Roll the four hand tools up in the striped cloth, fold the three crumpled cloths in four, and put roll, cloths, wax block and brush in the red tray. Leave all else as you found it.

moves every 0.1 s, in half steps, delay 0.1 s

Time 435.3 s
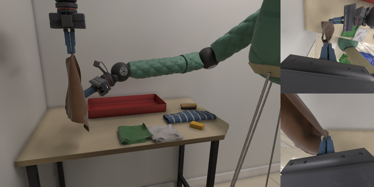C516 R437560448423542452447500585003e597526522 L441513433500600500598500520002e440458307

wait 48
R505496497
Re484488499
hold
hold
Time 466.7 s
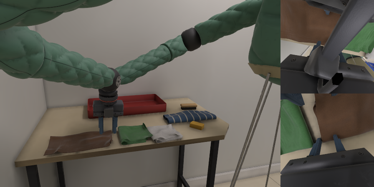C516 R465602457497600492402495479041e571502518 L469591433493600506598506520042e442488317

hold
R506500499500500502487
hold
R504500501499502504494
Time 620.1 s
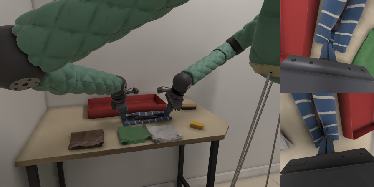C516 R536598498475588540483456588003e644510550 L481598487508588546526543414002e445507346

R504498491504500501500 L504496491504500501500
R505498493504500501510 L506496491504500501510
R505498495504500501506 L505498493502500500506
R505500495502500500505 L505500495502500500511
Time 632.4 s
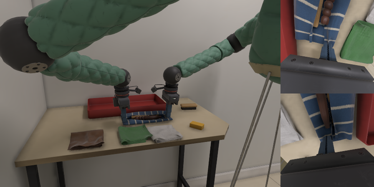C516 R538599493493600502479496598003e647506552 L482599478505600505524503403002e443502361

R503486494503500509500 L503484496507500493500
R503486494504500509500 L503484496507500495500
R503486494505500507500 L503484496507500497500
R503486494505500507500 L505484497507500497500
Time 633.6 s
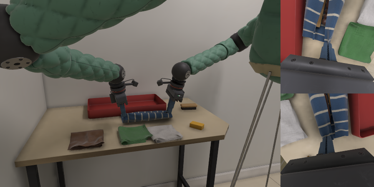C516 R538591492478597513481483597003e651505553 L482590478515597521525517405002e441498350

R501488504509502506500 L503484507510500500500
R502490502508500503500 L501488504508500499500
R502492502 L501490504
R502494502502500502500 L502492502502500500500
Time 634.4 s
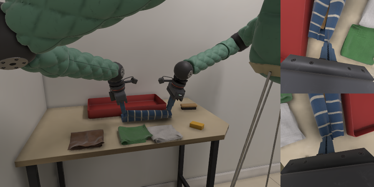C516 R538589493475595519483476596003e652505553 L482587479515595528526523406002e441498348

R501496506500500502500 L501498508501500496500
R500496512499500506500 L499496514503500496500
R499494516499498508500 L499494518503500494500
R499494518499498506500 L498496520501500494500
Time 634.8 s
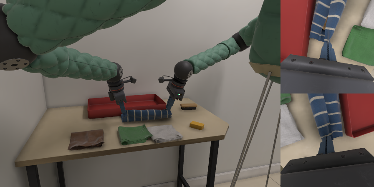C516 R537588495471594518483476596003e654505553 L481587482518594529527523407002e441498349

R499494518499500506500 L500496520501502494500
R499494518499500508500 L500496520503502494500
R499494516499498508500 L499496518503500494500
R499494516499498508500 L499494518501500494500
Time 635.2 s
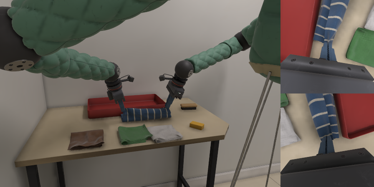C516 R537588499467593517483476596003e658504554 L480587486523593530527523407002e441499352

R499496514499500506500 L499494516501500494500
R499496514499500506500 L499494516501502494500
R498494514497498508500e508492503 L499494514499502494500
R499494514497498508500e507488505 L499494514499500494500
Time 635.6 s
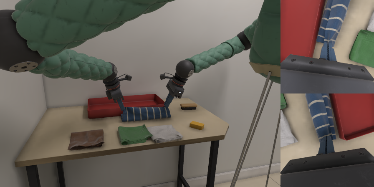C516 R536587503462591515484477596003e662502555 L480586490528591529527522406002e442500354

R499496514497500506500e510496502 L499496514499500494500
R500496512497500506500e510498500 L499496514501502494500
R500494512497498506500 L499494514501502494500
R500494512499498506500 L500494512499500494500
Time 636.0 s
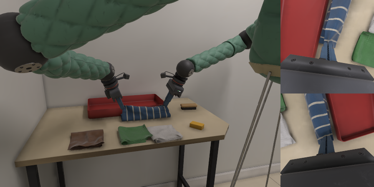C516 R535587506458590513484479596003e665501555 L479586493533590529528520406002e442501357

R500496512499500506500 L500494512499500494500
R500496510497500506500 L500494512501500494500
R501496506 L501496508
R502498502500500502500
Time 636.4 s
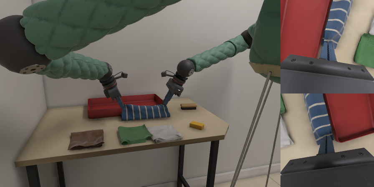C516 R535586508455589511484480597003e668501555 L479586496536589529528519406002e443502359

R500498500 L502496498500500500500
L502496498
hold
hold
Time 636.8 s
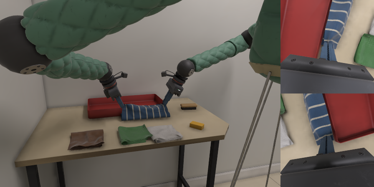C516 R535586508455588511485480597003e668501555 L479586496537588529528519406002e443502359

hold
R502498500500498502500 L500496500500500498500
R502498502497498504500 L500496502499502496500
R501498506497500508500 L501498506499502492500
R501498508496500509500 L501498508500502490500
R501498508496498509500 L501496508500500490500
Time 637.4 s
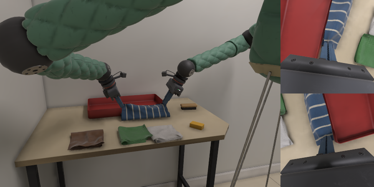C516 R534586509451587509485481597003e671501555 L478586497541587528528517406002e443503360

R501496508494498509500 L501496508499500492500
R501496508494498509500 L503498509499502492500
R501498508496498509500 L501498508500502490500
R499498506496498509500 L501498508500502490500
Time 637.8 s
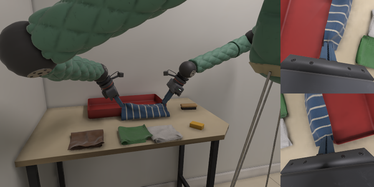C516 R534586512445584505484484597003e676501554 L478586499547584527528515405002e444505363

R499498506494498509500 L499498508500502490500
R501498508494498509500 L499496508500502490500
R501498508496498509500 L499496508500500490500e508512526
R501498506497500508500 L501496506499500492500e506508523
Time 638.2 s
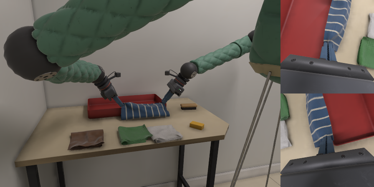C516 R534586514440580501484486598003e680502554 L477586501555580526528512405002e445507365

R499498504497500506500
L500496500500500498500
hold
L502498498
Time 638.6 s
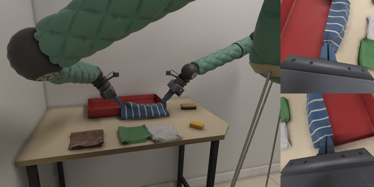C516 R533586515437578500484487598003e681502553 L477586502557578526528511405002e446508366

hold
hold
hold
L500496498
L498496498
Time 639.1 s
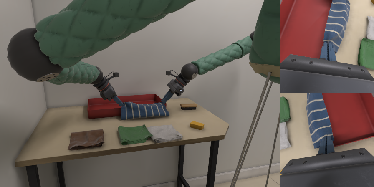C516 R533586515437578500484487598003e681502553 L478586502557578526528511405002e446508366

R501496496
L500496498
hold
R502498498
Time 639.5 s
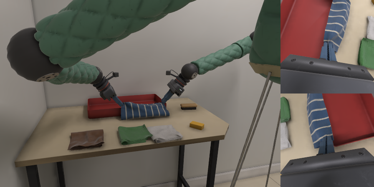C516 R533586514437578500484487598003e681502553 L477586502557578526528511405002e445508366

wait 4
R500498500
R499500504 L502498502498502500500
R499500506498498500500 L501498504
R501500508 L499498504498500500500
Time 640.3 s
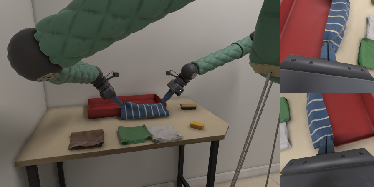C516 R533587515437578500484488598003e680501553 L477586503558578525527510404002e446508367

R500498510498500500500 L499498504498500500500
R498498510496500499500 L501498504498500500500
R498498510 L501500504496502499500
R499500508498498500500 L499500504
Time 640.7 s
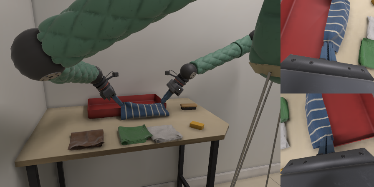C516 R532587517437578497483490598003e680500554 L477586504558578524527509404002e446508368

R499502508 L501498504498500500500
R499500508496500499500 L499498504498500500500
R501500508 L499498504496500499500
R501498508498498500500 L499498504
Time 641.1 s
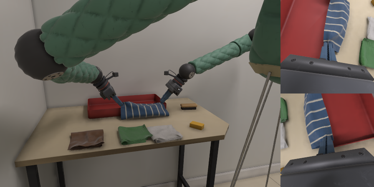C516 R532588520438578495483492598003e679498555 L477587505559578521526506404002e446508372

R499498506498498500500e480484509 L502498502498502500500
R499498504 L502498502
hold
L500498498
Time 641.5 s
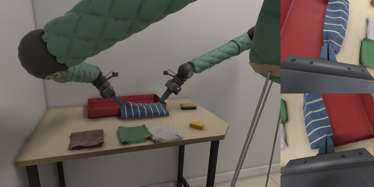C516 R531588521438578494482493598003e678496556 L477587506559578519526504403002e447508373

hold
hold
R500498498499500496500 L502498498497500504500
R500500498499500492500 L500500498497500508500
R501500496500500488500 L500500498494500511500
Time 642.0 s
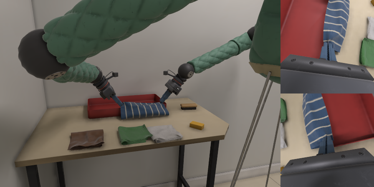C516 R531588521440580493482494598003e677495556 L477587506558580519526504403002e447507374

R501500494499498486500 L501500496494500513500
R501500494499498484500 L503500496493502515500
R503500494499500484500 L503502494491502515500
R503500494499500484500 L501500496491500515500
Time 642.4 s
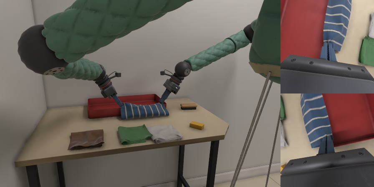C516 R531589521449586492480497598003e670491558 L477588506549586514525502403002e446504376

R503500496501498484500 L501500496493500515500e501488531
R501498494501498486500 L503500496494502511500
R503498494500500490500 L500498498496502509500
hold
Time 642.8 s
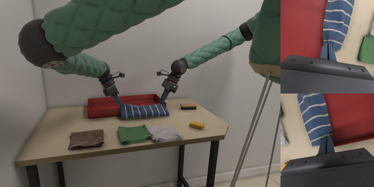C516 R531589520459591492479499598003e665489559 L477589505541591509524499403002e445501379

R502498498500500498500
hold
hold
R501494492 L503494492
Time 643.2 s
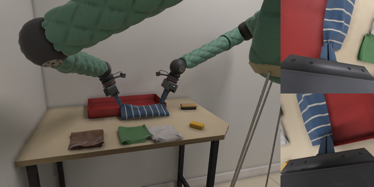C516 R532589520460591492480500598003e665489560 L476589505540591509524499403002e445501379

R502492486 L504492489
R506488479500500498500 L503488482500500502500
R509484473501500496500 L506484479499500504500
R507484471e481494503 L506482477
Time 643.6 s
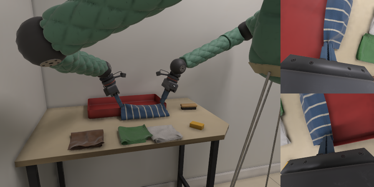C516 R533588517461592492480500598003e664489560 L477587503539592509524499403002e444500376

R507484471500500498500 L506484477497500504500
R507486471501500496500 L505486474
R507488473501500494500 L507488475499500504500
R508492469501500494500 L505490472499500506500e495490493
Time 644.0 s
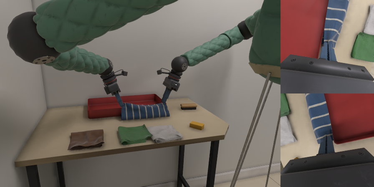C516 R534585511463593493480500598003e662488560 L478585497536593508524499403002e442498371

R508494469501500494500 L505492470499500506500e495488493
R510494469501500494500 L507492471499500506500
R510494469501500494500 L509494471497500506500
R509496471501500494500 L507494473497500506500
